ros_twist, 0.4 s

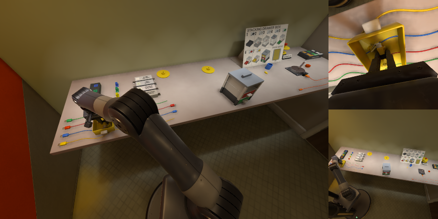R 384 540 22, 13 5 -99, -39 92 0, 19. Base. Camera 17 163 613, 64 6 -77, 9 -100 0

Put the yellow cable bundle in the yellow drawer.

twist: {linear: {x: 0.001, y: 0.000, z: 0.002}, angular: {x: 0.00, y: 0.00, z: 0.00}}
gripper: {position: 0.033}
cmd_vel: {linear: {x: 0.000, y: 0.000}, angular: {z: 0.000}}
